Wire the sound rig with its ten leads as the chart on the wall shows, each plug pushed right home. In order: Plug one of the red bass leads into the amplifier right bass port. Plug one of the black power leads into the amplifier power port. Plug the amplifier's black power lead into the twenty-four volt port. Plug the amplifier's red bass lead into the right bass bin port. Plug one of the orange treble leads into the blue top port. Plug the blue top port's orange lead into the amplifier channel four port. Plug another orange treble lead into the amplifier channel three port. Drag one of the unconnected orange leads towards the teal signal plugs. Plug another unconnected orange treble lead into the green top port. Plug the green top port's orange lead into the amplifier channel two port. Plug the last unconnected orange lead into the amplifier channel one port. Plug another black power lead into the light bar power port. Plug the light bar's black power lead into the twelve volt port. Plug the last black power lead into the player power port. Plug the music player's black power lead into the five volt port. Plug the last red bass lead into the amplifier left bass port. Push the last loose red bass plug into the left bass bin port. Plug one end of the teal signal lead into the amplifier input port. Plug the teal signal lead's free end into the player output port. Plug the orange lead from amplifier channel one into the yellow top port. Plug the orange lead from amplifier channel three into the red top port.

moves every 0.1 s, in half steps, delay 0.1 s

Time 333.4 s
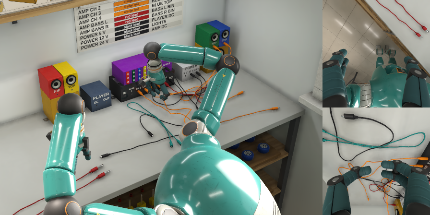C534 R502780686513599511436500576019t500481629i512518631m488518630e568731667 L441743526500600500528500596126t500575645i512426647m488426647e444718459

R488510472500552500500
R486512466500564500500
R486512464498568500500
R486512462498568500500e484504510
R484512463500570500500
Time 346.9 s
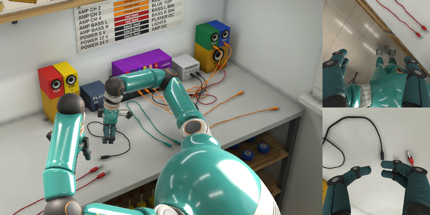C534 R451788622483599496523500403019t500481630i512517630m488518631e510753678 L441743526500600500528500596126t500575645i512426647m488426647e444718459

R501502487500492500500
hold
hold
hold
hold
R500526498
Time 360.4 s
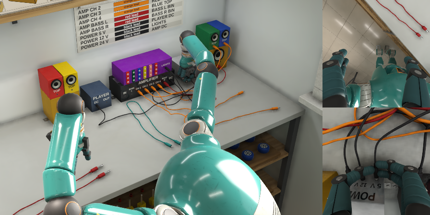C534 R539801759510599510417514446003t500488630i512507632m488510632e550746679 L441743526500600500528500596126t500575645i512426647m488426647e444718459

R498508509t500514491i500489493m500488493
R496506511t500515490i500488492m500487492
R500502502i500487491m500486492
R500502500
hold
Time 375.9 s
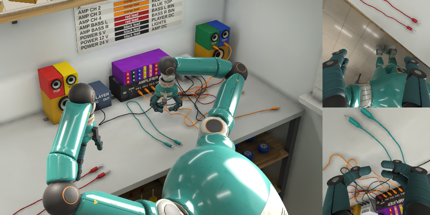C534 R508782664501599517400499507019t500481629i512518631m488518631e579743675 L445743538500600500541500591126t500575645i512426647m488426647e441718472

B523536470
B522536470
B521535471
B521534472
B520531474
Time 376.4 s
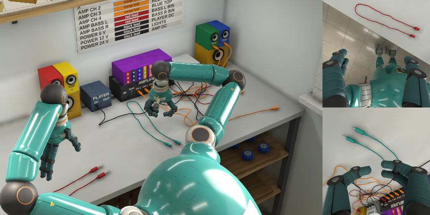C534 R503782655503599517402500519019t500481629i512518631m488518631e573743655 L424743538500600500552500586126t500575645i512426647m488426647e410718473

B518529476
B515526479
B513522482
B511518486
B509514489
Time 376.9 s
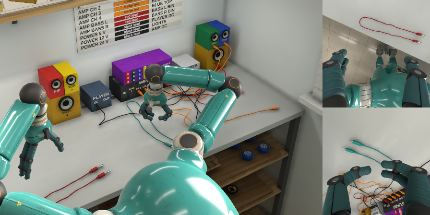C534 R499782650504598517403500526019t500481629i512518631m488518631e570743646 L412743539500600500558500582126t500575645i512426647m488426647e395718475

B506509492
hold
hold
hold
hold
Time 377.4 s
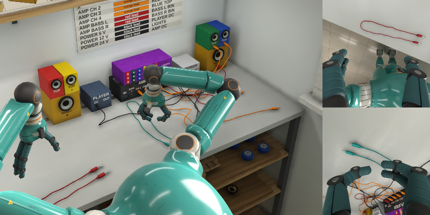C534 R498782649504599517404500528019t500481629i512518631m488518631e568743643 L410743539500600500559500581126t500575645i512426647m488426647e389718476

hold
hold
hold
R480502482500506500500
R455504463500512500500
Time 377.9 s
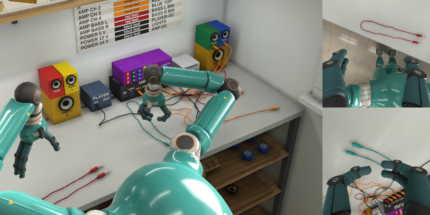C534 R496782647505599516405499530019t500481629i512518631m488518631e566743644 L410743539500600500559500581126t500575645i512426647m488426647e389718476

R435508447500516500500
R424510435500518500500
R419508430500520498500
R417508428498522500500e373486528
R417508428498522500500e374484515
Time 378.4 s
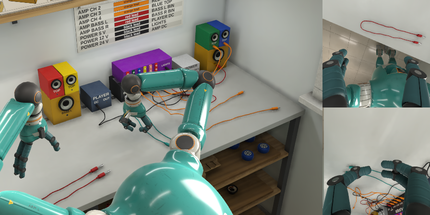C534 R478784632508598516410500544019t500481629i512518631m488518631e544741653 L409743539500600500559500581126t500575645i512426647m488426647e389718476

R419508430500522500500e376486505
R417508430500522500500
R417508430498520500500
R417508430498520502500
R420508432500520502500
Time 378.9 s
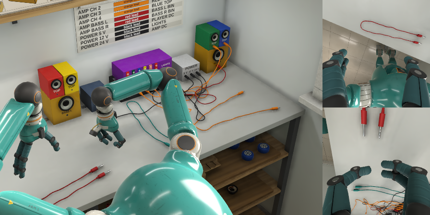C534 R453787610511598513422500563019t500481629i512518631m488518631e503737651 L409743539500600500559500581126t500575645i512426647m488426647e389718476

R430508440500518500500
R444506451500516500500e434492467
R462504467498510502500
R478502482498504502500
R490500494
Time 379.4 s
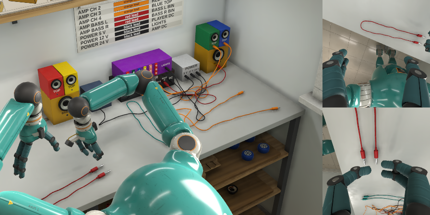C534 R440788598513598512430500571019t500481629i512518631m488518631e486736644 L409743539500600500559500581126t500575645i512426647m488426647e389718476

R498500498
hold
hold
R500526500500502500500
R500554500
R500566500500502500500
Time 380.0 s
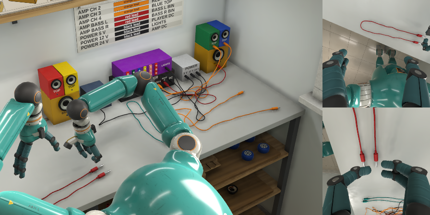C534 R440792598513598512431500572019t500481629i512518631m488518631e486737644 L410743539500600500559500581126t500575645i512426647m488426647e389718476

R500562500500502500500
R498550500
R500538500
R500522500
R498510502
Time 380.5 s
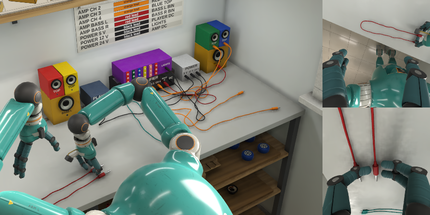C534 R440806598513598512431500573019t500481629i512518631m488518631e484745645 L409743539500600500559500581126t500575645i512426647m488426647e389718476

R492506508
R485508516
R488506513
R497502505
R502502498
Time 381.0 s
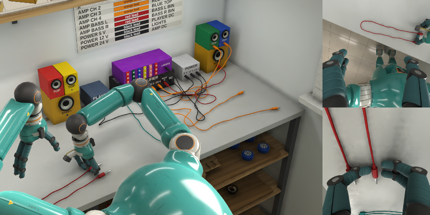C534 R437807600513598512431500573019t500481629i512517630m488518631e484747646 L409743539500600500559500581126t500575645i512426647m488426647e389718476

R503504495
R503504497e500494498
R502504498500500500500
hold
R502502500
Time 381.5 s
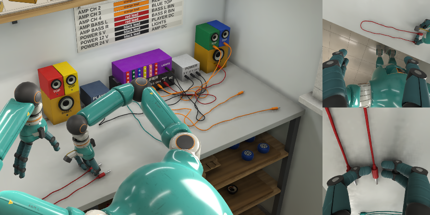C534 R438808600512599512432500573019t500481629i512518630m488518631e484746646 L410743539500600500559500581126t500575645i512426647m488426647e389718476

hold
Ri500501502
Rt500505500i500497501m500496500
R502502502i500496501m500495500
R504502501t500505500m500495500
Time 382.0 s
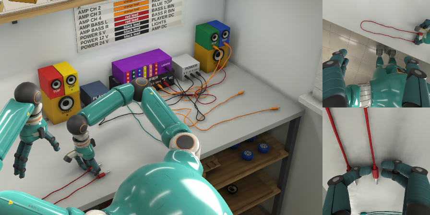C534 R438808600512599512431500573016t500483630i512517630m488516631e484746646 L409743539500600500559500581126t500575645i512426647m488426647e389718476

R504502501t500503500i500496501m500495500
Rt500501500i500496501m500498500
Rt500498500i500496501m500501500
Ri500496501m500501500
Ri500495501
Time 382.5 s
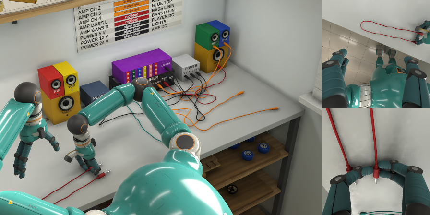C534 R438808600512599512431500573010t500485630i512511630m488513631e485746646 L409743539500600500559500581126t500575645i512426647m488426647e389718476

R502500500
Ri500498501
Rt500506497i500498498m500495498
R500502500t500512494i500494496m500491496
Rt500515491i500491493m500489493
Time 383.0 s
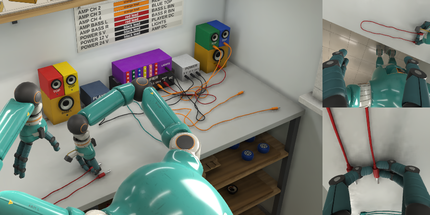C534 R438808600512599512431500573007t500485629i512508630m488512631e485746646 L409743539500600500559500581126t500575645i512426647m488426647e389718476

Ri500490494m500489494
R500496500t500511494i500491495m500490495
R500470500t500509496i500493497m500492496
R501442504t500509495
R510422518500492500500i500492496m500491496
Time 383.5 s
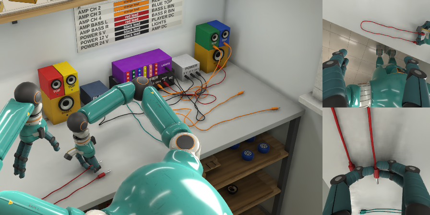C534 R438803600512599512431500573005t500487629i512508630m488512631e485745646 L409743539500600500559500581126t500575645i512426647m488426647e389718476

R521418538500484498500
R537444568500474498500
R548478590497464497500t500511494i500491495m500490495
R552494599497460497500t500510494m500491495
R553498601499458496500e598506526
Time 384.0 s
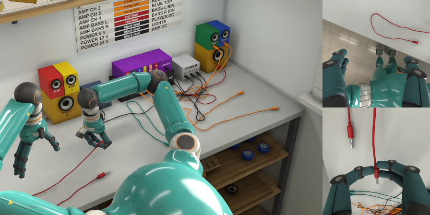C534 R449789620511599513415503552005t500487629i512508630m488512631e505741653 L409743539500600500559500581126t500575645i512426647m488426647e389718476

R552498599501458496500t500510495i500492496
R552498599499458496500t500511494i500491495m500490495
R552498599499458496500t500510494
R555498601501458496500t500511494i500490495
R552496599501458496500t500512493i500489494m500489494
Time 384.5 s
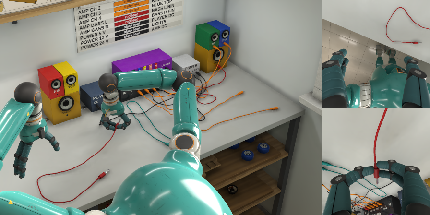C534 R462789645509598516402506519005t500487629i512508631m488512631e525743656 L409743539500600500559500581126t500575645i512426647m488426647e389718476

R552498599501458496500t500514491i500488493m500487492
R553498601503458495500t500513493i500489494m500488494
R553498601503458495500t500514491i500488493m500487493
R552496599503458495500
R552496599503460495500
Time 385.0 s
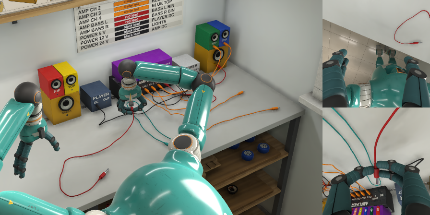C534 R476788672506598519402510481005t500488629i512508631m488512631e545745654 L409743539500600500559500581126t500575645i512426647m488426647e389718476

R551500602503460497500
R545506601503460497500
R519522598503468497500
R493542592502480498500
R478556568502490500500e464508514
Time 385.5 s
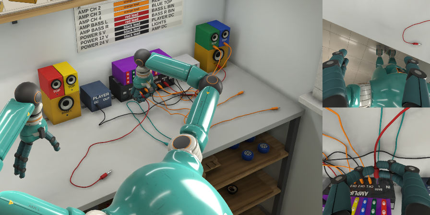C534 R486793702502598521415513449005t500488629i512508631m488512631e549747653 L410743539500600500559500581126t500575645i512426647m488426647e389718476

R477558544e472506510
R480540523e479510509
R488526513
R495512505t500513492i500489494m500488493
Rt500510494i500491495m500490495
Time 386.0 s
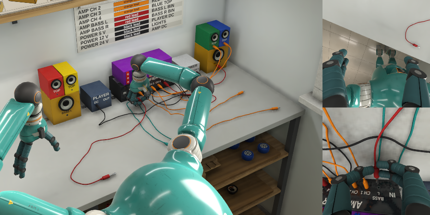C534 R482802709502597522416514448005t500488629i512508631m488512631e544748655 L409743539500600500559500581126t500575645i512426647m488426647e389718476

hold
hold
R497500503
R495500505500500498500
R493498508
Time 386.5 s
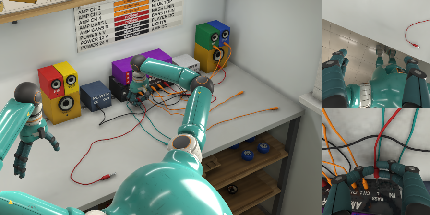C534 R481802709502597523415514448005t500488629i512508631m488512632e544749655 L409743539500600500559500581126t500575645i512426647m488426647e389718476

R492498510498498498500
R492498510
R492498510
R494498510
R494498510498498498500
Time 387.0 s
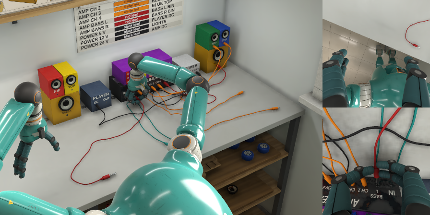C534 R479802712503598521416514447005t500488629i512508631m488512632e540749656 L409743539500600500559500581126t500575645i512426647m488426647e389718476

R494500510
R494504510
R496504509
R495502507
R493500508
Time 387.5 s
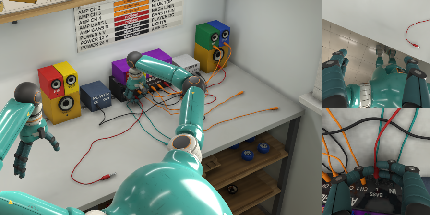C534 R478802714504598520417514447005t500488629i512508631m488512631e536750657 L409743539500600500559500581126t500575645i512426647m488426647e389718476

R492500510
R494500510
R492500510
R490500512t500512493i500490494m500489494
R490500512t500513492i500489493m500488493
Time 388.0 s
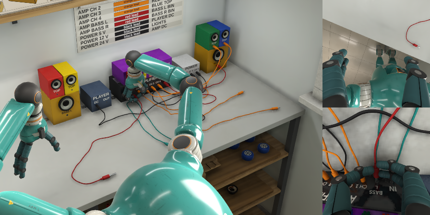C534 R477802716504598520417514447005t500487629i512508631m488511631e533751657 L410743539500600500559500581126t500575645i512426647m488426647e389718476

R490502512t500514491i500488493
R490502512m500487493
R489502515
R487502517502500502500
R485502518
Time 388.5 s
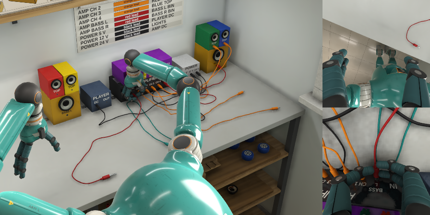C534 R475802718504598520417514447005t500488629i512508631m488512632e530751658 L410743539500600500559500581126t500575645i512426647m488426647e389718476

R487502515502500502500
R487502515503500503500
R487502515503500503500
R485502516505500503500
R483502518
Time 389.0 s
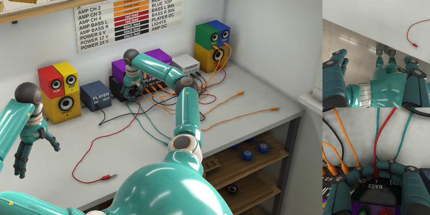C534 R474802720503598522416514447005t500487629i512508631m488512632e529752658 L410743539500600500559500581126t500575645i512426647m488426647e389718476

R482502520503498503500
hold
R497504505500500500500
R497504503
hold
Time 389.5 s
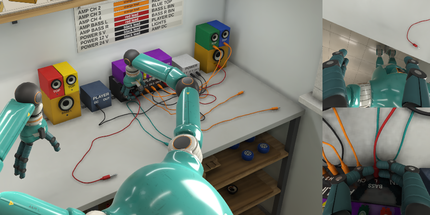C534 R474802720503597523416515447005t500487629i512508630m488512632e529752658 L410743539500600500559500581126t500575645i512426647m488426647e389718476

hold
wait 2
R490502508500498502500
R488502511
hold
hold
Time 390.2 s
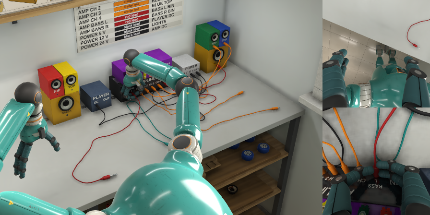C534 R474802720503597522416514447005t500487630i512508630m488512632e529752658 L410743539500600500559500581126t500575645i512426647m488426647e389718476

hold
R495502503t500513492i500490494m500489493
R498502498t500506495i500497497m500495495
R497502497t500498499i500506500m500502498
R498502498t500495500i500509500m500505499
